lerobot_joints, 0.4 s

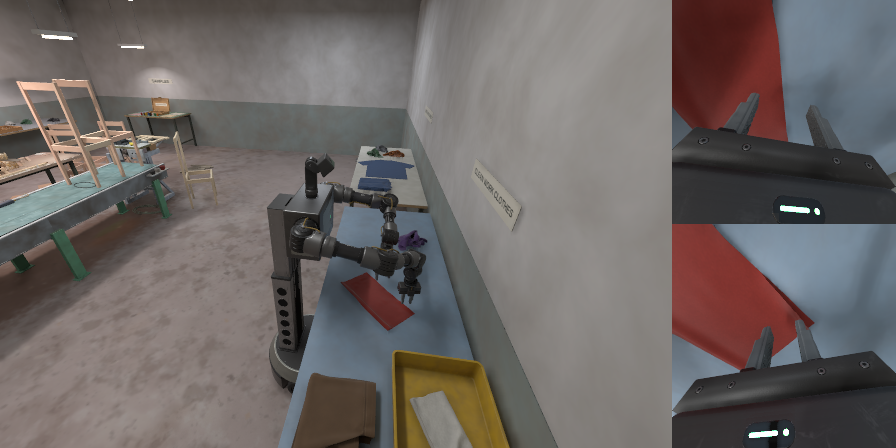R joints 81 5 -107 60 -71 1 44, 591 -107 67, -1 -1 -100, 98 21 -1, 32. L joints 85 7 -113 96 -67 -8 114, 459 63 69, 0 0 -100, 90 43 0, 67. Torso joints 811. Base. Camera 393 -1255 1180, -15 85 -50, 98 18 2
{"right_j1.pos": 81.3, "right_j2.pos": 5.5, "right_j3.pos": -106.9, "right_j4.pos": 60.1, "right_j5.pos": -71.2, "right_j6.pos": 1.4, "right_j7.pos": 43.9, "right_grip.pos": 29, "left_j1.pos": 84.7, "left_j2.pos": 6.7, "left_j3.pos": -113.1, "left_j4.pos": 96.0, "left_j5.pos": -66.9, "left_j6.pos": -7.5, "left_j7.pos": 114.2, "left_grip.pos": 61, "t1.pos": 811.1, "forward.pos": 0.0, "left.pos": 0.0, "turn_left.pos": 0.0}

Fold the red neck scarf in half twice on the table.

{"right_j1.pos": 80.3, "right_j2.pos": 6.8, "right_j3.pos": -103.1, "right_j4.pos": 65.4, "right_j5.pos": -73.7, "right_j6.pos": -2.4, "right_j7.pos": 60.3, "right_grip.pos": 29, "left_j1.pos": 87.9, "left_j2.pos": 5.6, "left_j3.pos": -117.5, "left_j4.pos": 84.9, "left_j5.pos": -62.3, "left_j6.pos": 0.1, "left_j7.pos": 87.3, "left_grip.pos": 55, "t1.pos": 812.2, "forward.pos": 0.1, "left.pos": 0.0, "turn_left.pos": 0.0}
